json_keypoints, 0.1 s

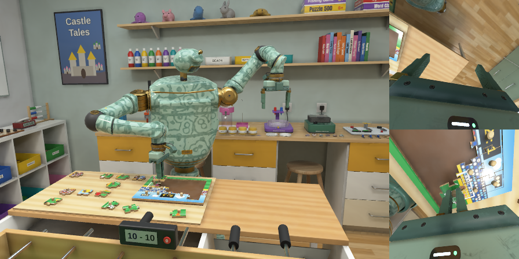R 407 -155 69, 0 0 -100, 87 -49 0, 11. L 354 415 359, 0 0 -100, 0 100 0, 110. Base. Camera 1691 -174 555, -97 14 -21, 15 99 -2
{"right": {"points": [407.1, -155.1, 189.2, 393.7, -147.4, 69.3, 420.4, -162.3, 69.2]}, "left": {"points": [353.9, 415.2, 478.9, 353.8, 480.2, 358.9, 353.8, 350.2, 358.8]}, "base": [0.0, 0.0, 0.000]}

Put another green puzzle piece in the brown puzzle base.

{"right": {"points": [412.4, -138.0, 182.8, 404.3, -132.0, 62.8, 421.7, -141.9, 62.8]}, "left": {"points": [353.7, 414.7, 479.2, 353.6, 479.6, 359.2, 353.6, 349.6, 359.2]}, "base": [0.0, 0.1, 0.000]}
